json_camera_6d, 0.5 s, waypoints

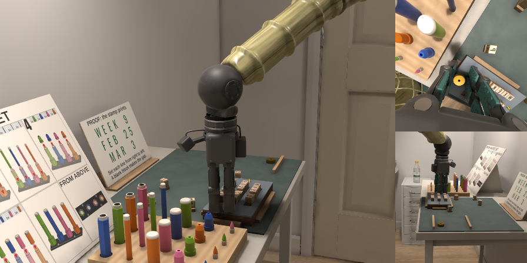R 49 138 995, 3 96 27, 7 -27 96, 29. Camera 1236, -3 -96 -27
{"arm": {"position": [0.049, 0.138, 0.995], "rotation": [-0.997, 0.010, 0.071, 0.066, -0.268, 0.961], "gripper": 0.029}}

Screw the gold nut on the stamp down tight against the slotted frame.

{"arm": {"position": [0.056, 0.141, 0.982], "rotation": [-0.537, 0.242, -0.808, -0.843, -0.124, 0.523], "gripper": 0.029}}
